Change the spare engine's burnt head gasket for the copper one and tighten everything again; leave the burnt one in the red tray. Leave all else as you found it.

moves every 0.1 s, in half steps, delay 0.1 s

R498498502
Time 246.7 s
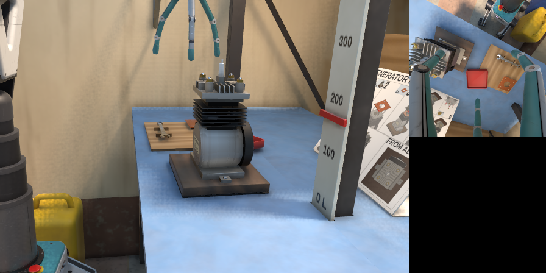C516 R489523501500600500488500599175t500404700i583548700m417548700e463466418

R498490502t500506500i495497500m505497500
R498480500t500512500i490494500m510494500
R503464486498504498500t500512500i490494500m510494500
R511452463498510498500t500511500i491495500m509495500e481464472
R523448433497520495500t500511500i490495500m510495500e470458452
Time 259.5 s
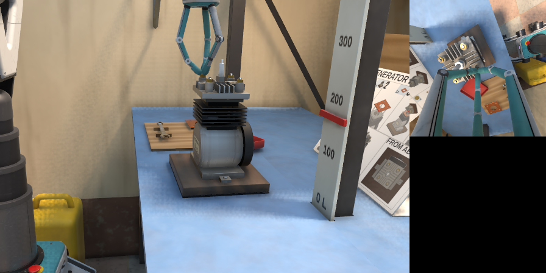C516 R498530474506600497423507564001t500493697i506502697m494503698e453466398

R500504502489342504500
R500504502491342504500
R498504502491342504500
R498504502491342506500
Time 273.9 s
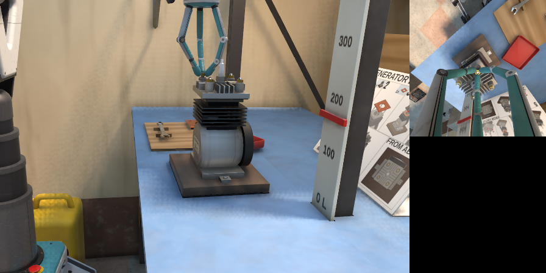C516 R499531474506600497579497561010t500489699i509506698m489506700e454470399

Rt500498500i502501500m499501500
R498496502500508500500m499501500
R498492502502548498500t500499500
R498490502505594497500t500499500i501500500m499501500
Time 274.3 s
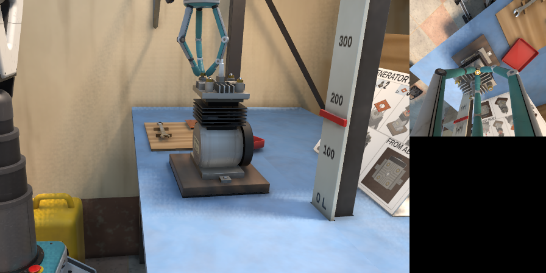C516 R499531474506600497578497563015t500487698i512507699m487507699e454470399

R497490504507630495500t500498501i501500501
R497492504509648496500i501500501e497496495
R497496504509652494500i501500501e496490497
R496498501509654494500i501500500
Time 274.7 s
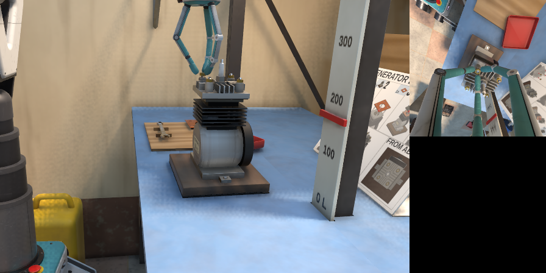C516 R498529474506600496600494507017t500485699i513508699m487508699e454470399

R496496501509656494500
R496498501509656494500
R498498502509656494500
R500498502509656494500e497496495
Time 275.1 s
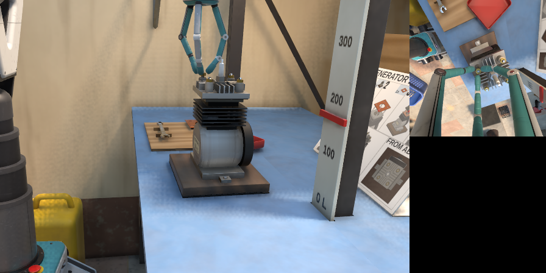C516 R498529474506600496570493429018t500485699i514508699m487508699e454468399

R498496502509656494500
R498496502509654494500
R498498502509654494500e497494495
R498498502509654494500
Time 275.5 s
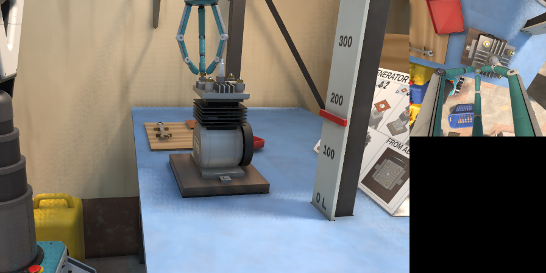C516 R498529474506600496490497401018t500485699i514508699m487508699e453468399

R498498502509656494500
R498498502509656496500
R498498502509656496500e496494497
R497498504509656494500
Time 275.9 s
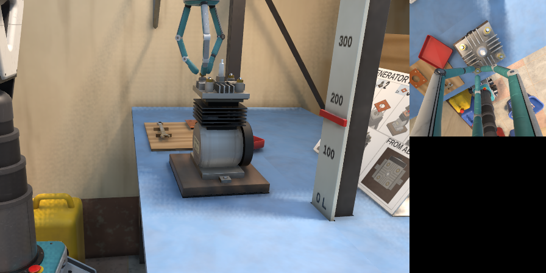C516 R498529474506600496418503443018t500485699i514508699m487508699e453467399

R497496504509656494500
R497496504509654494500
R498498502509654494500e495492495
R498500502509656494500t500502500i498499500m502499500
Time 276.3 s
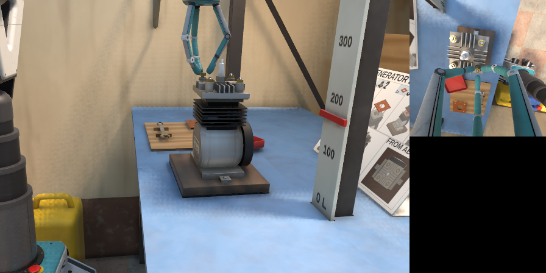C516 R498529474506600496404507527018t500485699i514508699m487508699e453465399

R498502502509656494500t500505500i496498500m504498500
R498504502509648496500i496498500m504498500
R498504502507606497500t500501500i499500500m501500500
R498502502504560499500t500504498i495497498m505497498
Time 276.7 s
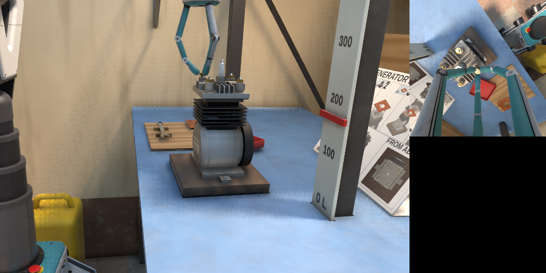C516 R499530474506600496458506591012t500488700i511506699m489506699e453464399

Rt500507497i492495496m508494496
Rt500509497i490494496m511493496
Rt500509497i490494496m511492495
Rt500510497i489494496m512492495
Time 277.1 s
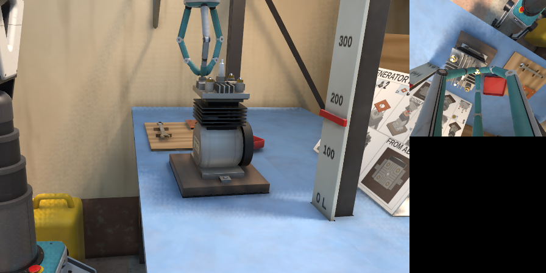C516 R499530474506600496483504598009t500489699i509505698m490506699e453464399

R498500502498474500500t500508498i491495497m511493496e498500498
R498500502496428501500t500509497i490494496m512492495
R498500502493384505500t500510497i488492495m514492495
R498500502491358504500t500511496i487492494m514491494
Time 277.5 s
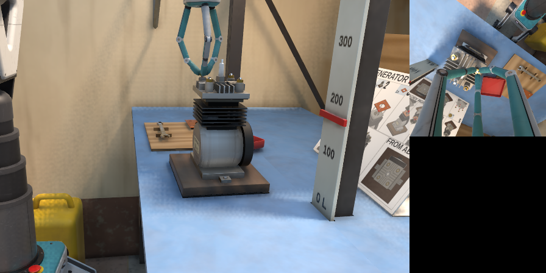C516 R499530474506600496471505596008t500489699i508505698m491505699e452464399

R498502502489348506500t500503499i495497498m505498499e501512496
R498504502489344506500t500503499i494497498m506498498
R498504502489344506500t500504499i493496498m507497498
R498504502491344506500t500506498i491496497m508496497e499510494
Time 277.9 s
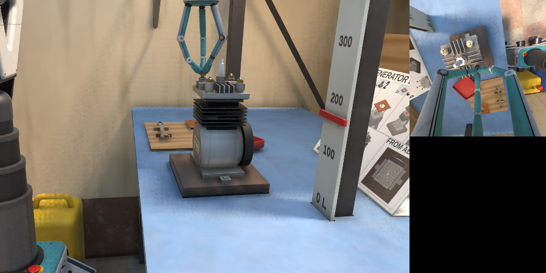C516 R498530474506600496411507545002t500492698i507503697m494503697e453465399

R498504502491342506500t500507498i490495496m509495497
R498504502491342506500t500508497i488494495m510494496
R498504502491342504500
R498504502491342504500e501508496
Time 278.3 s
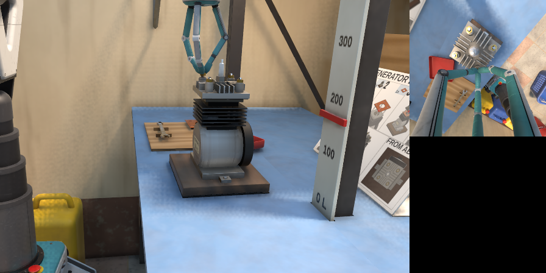C516 R498529474506600497408504461001t500493697i507503698m495504697e453466399

R498504502491342504500
R497504504489344504500
R497504504489344506500
R497504504489344506500
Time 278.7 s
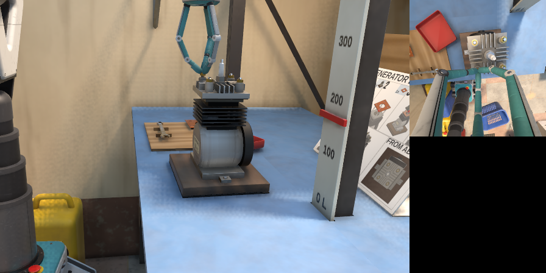C516 R498529474506600497471499404001t500494697i507503698m495504697e453467398

R497504504491342506500e500508498
R497504504491342506500
R497504504491342506500
R497504504491342506500
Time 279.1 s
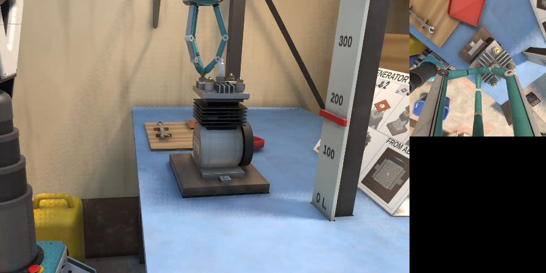C516 R498529474506600496554494416001t500494697i507504698m495505698e454468399

R497504504491342506500
R497504504491342506500
R497504504489342506500e499506496
R495504503489342506500
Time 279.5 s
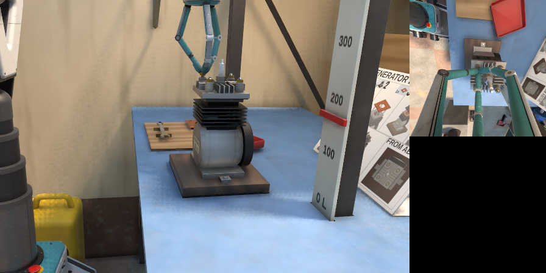C516 R499529474506600497599494488001t500494697i507504698m495505698e454470399

R495502503491368504500
R496500501495416503500
R496496501498458502500
R496488501
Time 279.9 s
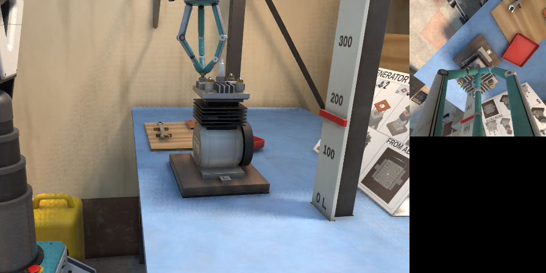C516 R499529474506600497579497561001t500494697i506504697m494505698e454470399

R495480503
R495468503t500502499i494496497m506495497
R497470504
R498478502
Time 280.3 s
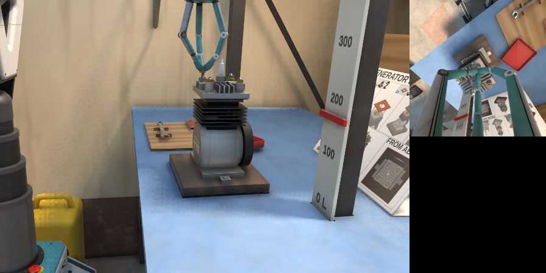C516 R498527474506600497577498564001t500494697i506503697m494504698e454469399

Ri493497498
hold
hold
hold
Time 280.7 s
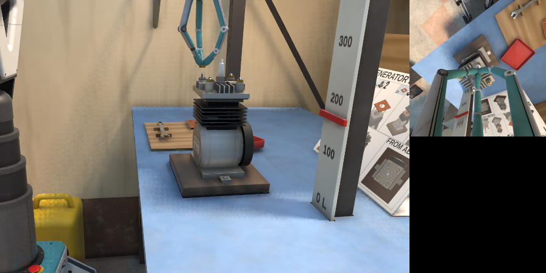C516 R498525474506600497577497564001t500493697i506503697m494503698e454468399

hold
hold
R498500502
hold
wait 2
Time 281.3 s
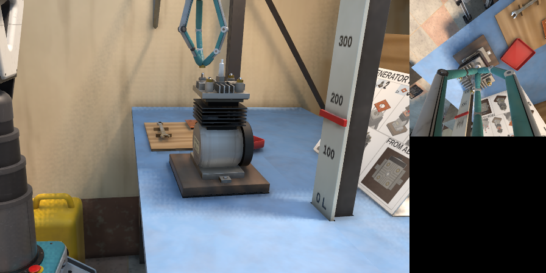C516 R498525474506600497577497564001t500493697i506503698m494503698e454468399

hold
R498484502
R500470498500502500500
R507446483500512500500
R517434461500528500500
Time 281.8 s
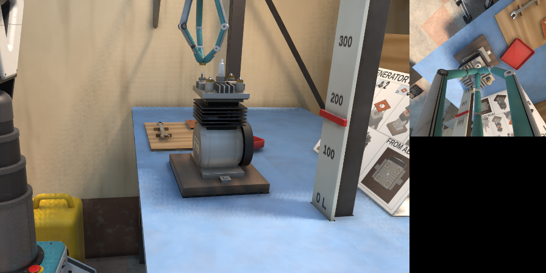C516 R499522474506600497577498564001t500493697i506503698m494503698e454468399

R532442427504564499500
R543464398507600497500e464488453
R548502383507626497500
R548536383507636497500
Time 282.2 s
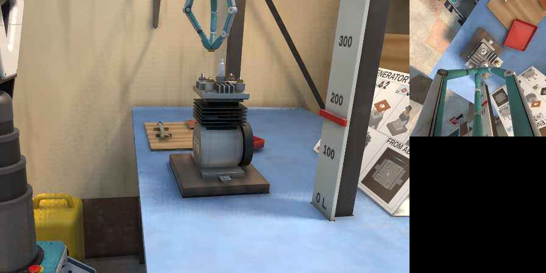C516 R504515462505600497595496530001t500493697i506503698m494503698e451465395

R544570394507638497500t500505499i492496497m508496497
R539594408507640497500t500506498i491495496m509495496
R533610421506640499500t500508497i489495495m511494495
R530618428506640499500e480548468
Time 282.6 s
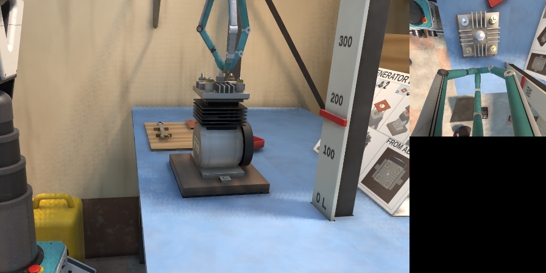C516 R511526444504600498589496455001t500493697i506503698m494503698e445469387

R526622434504640499500
R526622436504640499500
R526624436504642499500
R526624436504642499500
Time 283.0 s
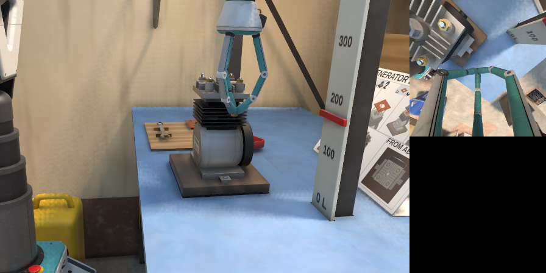C516 R516546433502600498530498405001t500493697i506503698m494504698e443477383

R526624436502642498500
R526624436502640498500e500546498
R525624440500638498500
R522620445500632500500
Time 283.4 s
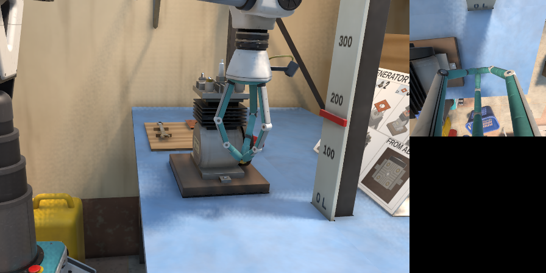C516 R521567422500600499453499412001t500493697i506503698m494504698e442485381

R515606460500604500500
R509588475500572500500
R502562490500538498500
R498542498t500503499i494497497m506496497
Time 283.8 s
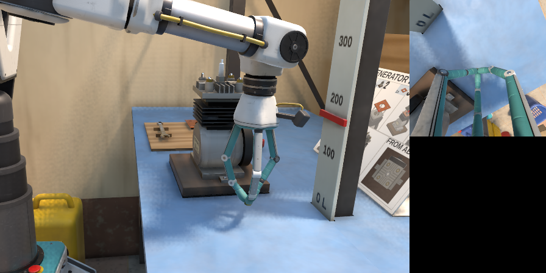C516 R524584416499600500413499450001t500493697i506503698m494504698e443492383

R498526500
R498520500i494497498m506496498
Rt500499500i498500499m502499499
R498504502t500492502i506504501m494503501
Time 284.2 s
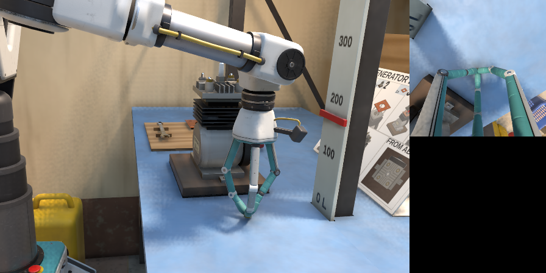C516 R524590415500600500411500454001t500493697i506503698m494504698e443494383

Rt500487502i511507502m489506502
Ri511507502m489507502
Rm493504501
hold
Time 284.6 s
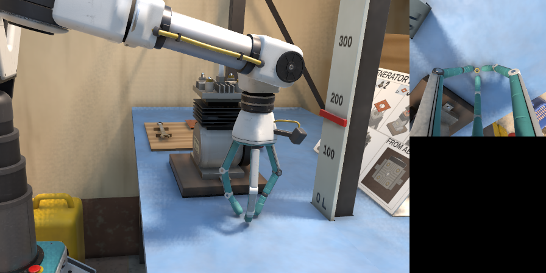C516 R524590415500600500411500454025t500480699i516509699m484509699e443495383

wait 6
R498496502
hold
hold
R497482504t500504500i496498500m504498500
R497464506500506500500t500504499i495497498m505497498
R497430516500532500500t500501500i499499500m501499500
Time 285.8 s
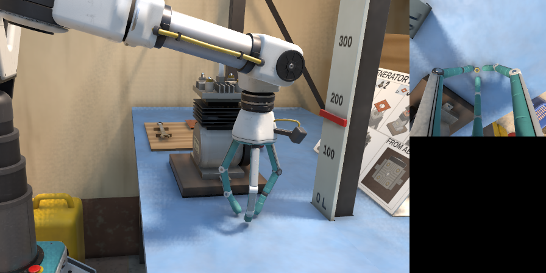C516 R524589415500600500411500454023t500482699i516509699m484509699e443495383

R497402528500562502500t500501500i499499500m501499500
R494376542502594502500t500505499i494497499m506496499
R495360552501616504500t500499500i500500501m501500500e510446510
R494352556501630504500t500504499i495497498m506497498
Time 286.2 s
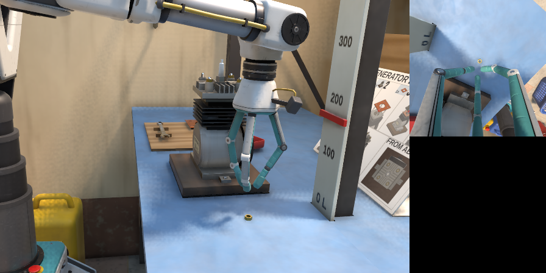C516 R523574420500600500401500488013t500486698i511506698m489506698e443490383

R493348558499636506500t500498501i503502501m497502501
R493348558499638506500i502501501
R491348559499638508500t500498501
R492350564499636508500
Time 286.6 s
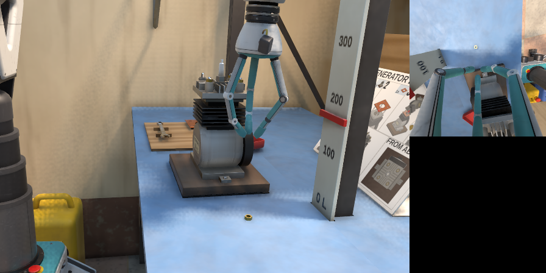C516 R523550429498600502419497559018t500484699i513508699m487507699e445480385

R491354570497636508500
R490366586497636508500
R487382601495636507500
R487406614495630507500e534450567
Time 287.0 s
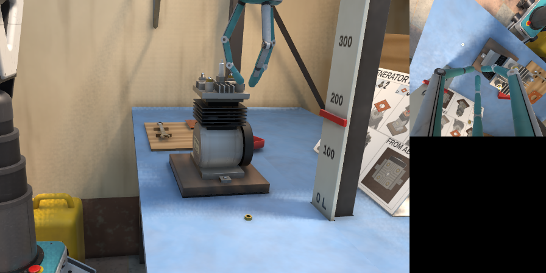C516 R522527441496600503483496598018t500484699i514508700m487508699e449471392

R487430616495618507500e531456565
R489462594497588506500
R492488564497556504500
R494500533500528502500
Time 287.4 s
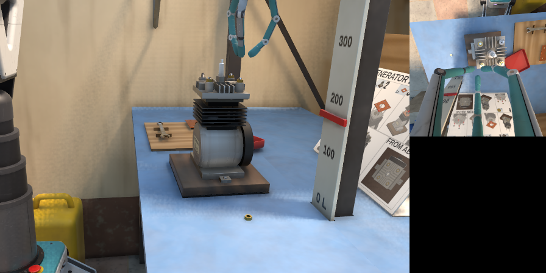C516 R520516458494600503542500591018t500484699i514508700m487508699e454463402

hold
R497500506
hold
hold
hold
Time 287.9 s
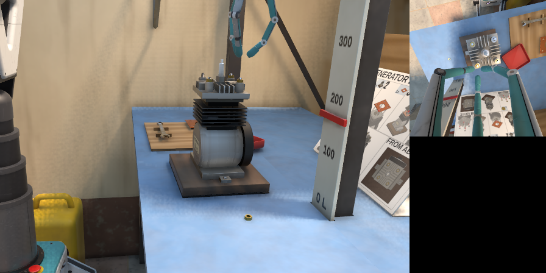C516 R520517461494600504550500587018t500484699i514508700m487508699e456463404

R498508502500506500500
R498520502500514500500
R496542501498526500500
R496558501498532502500
R495560503498528502500
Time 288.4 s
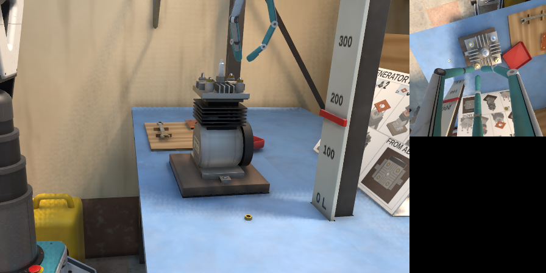C516 R520520461494600504555500583018t500484699i514508700m487508699e456465403

R496552501
R497538504500508500500
R495526503
R497516504
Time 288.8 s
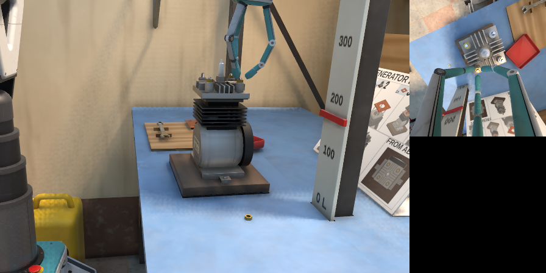C516 R520529461494600504565501576018t500484699i514508700m487508699e456469402

hold
R498500502
Rt500502500i497498500m502499500
Rt500505500i495497500m504498500
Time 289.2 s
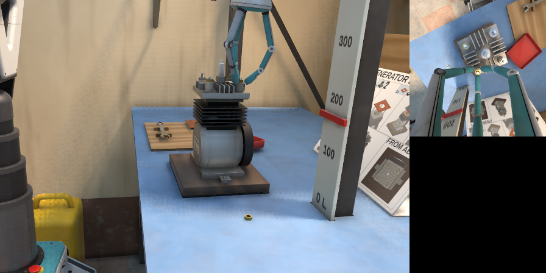C516 R520532461494600504565501576018t500484699i514508700m487508699e456470402

hold
Rt500504500m504498500
Rt500502499i495497498m504498499
Rt500506497i489494495m509495496
Rt500507497i488493495m510494496
hold
Rm510495496
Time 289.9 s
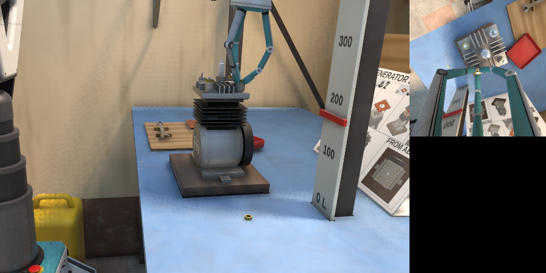C516 R520532461494600504565501576009t500489698i509505699m490505699e456470402

hold
Rt500507497i489493495
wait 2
R498496502503452496500i488493495m511494495
R498496502505404495500
R498496502507366493500
R498496502509352494500t500508497m512495495
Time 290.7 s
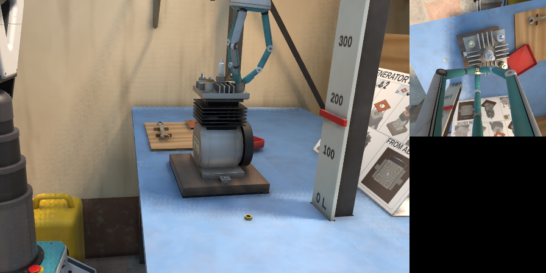C516 R520532461494600504540499592009t500489698i509505699m490505699e456470401

R498496502509346494500t500509497i486491494m513494495
R498496502509344494500m514494494
R498496502507344493500m513493494e502500502
R498496502507344493500
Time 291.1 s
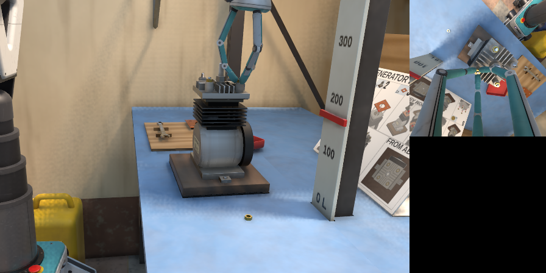C516 R520532461494600504457493590008t500489698i509505699m491505699e456472401

R498496502507344493500
R498496502509344494500
R498496502509344494500
R498496502509346494500
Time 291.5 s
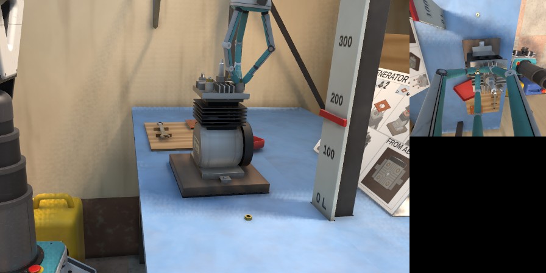C516 R520532461494600504403493524008t500489698i509505699m491505699e456472401

R498496502509346494500
R497496504509344494500
R497496504509344494500
R497496504509344494500
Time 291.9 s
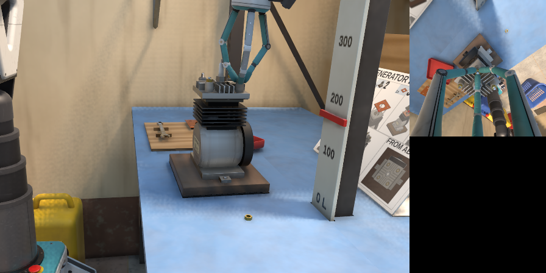C516 R520532461494600504419497442008t500489698i509505699m490505699e456473402

R498496502509344494500e500500500
R498496502509344494500
R498496502509344494500
R496496501509346494500i487490494m515494494
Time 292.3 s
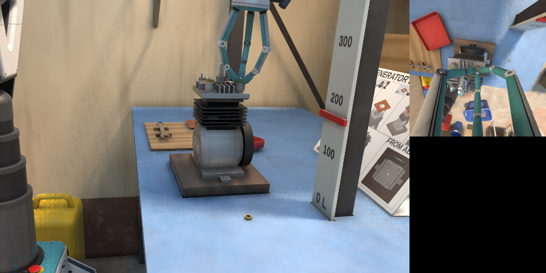C516 R520532461494600504493503400008t500489698i509505699m490505699e456474402

R496496501509346494500
R496496501509344494500
R498496502509344496500
R498496502509352496500t500507498i489494496m510495496
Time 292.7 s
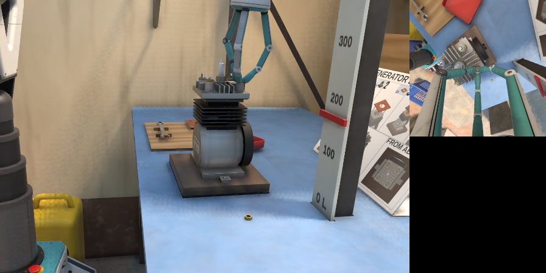C516 R520532461494600504571507430008t500489698i509504699m491505698e456475401

R497496504507394497500t500502500i496498499m503498499
R498496502503440496500t500499500i500501500m499500500
R496496501500476498500t500499500i501501500m499501500
Rt500498500i502500500m499501500
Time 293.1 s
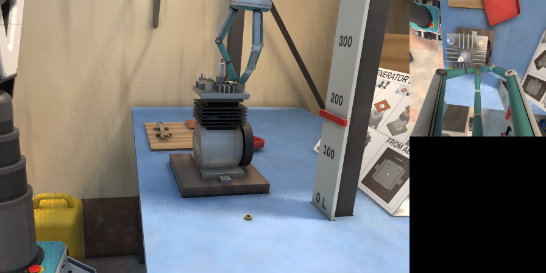C516 R520532461494600504598507480011t500488699i510506699m489506699e457475402

Rt500499500
R498496502500508500500
R498494502498548502500t500501499i500500499
R498490502495594503500
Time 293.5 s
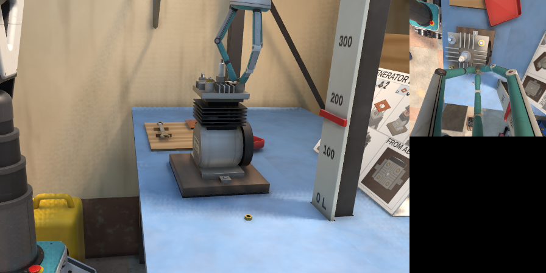C516 R520531461494600504598507479013t500486699i512506700m489506699e457475402

R498490502493632505500e502488502
R498492502491648506500i501501500m499501500
R497496504491654506500t500498501i502502500m498501500
R497498504491654506500i502502501
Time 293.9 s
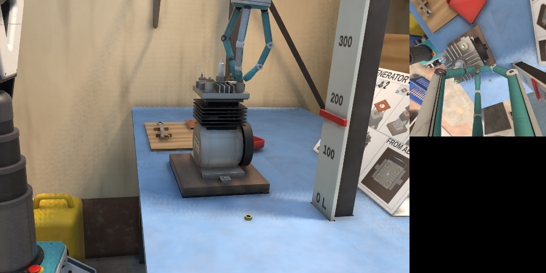C516 R520530460494600504561507421014t500487698i512506699m488507699e456474402

R498498502491654506500t500497502m498501501
R498496502491654506500t500498501
R498496502491656506500
R498496502489656506500
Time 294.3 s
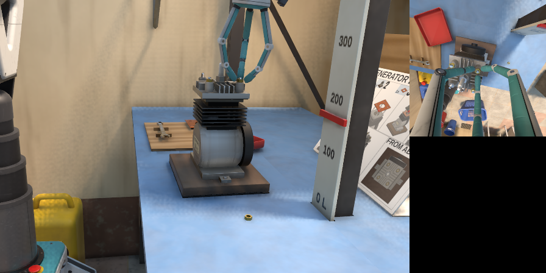C516 R520530461494600504479503402019t500484700i514508700m486508700e456474402

R498498502489656506500
R497498504489656506500e498494500
R497498504491654504500
R497496504491654504500
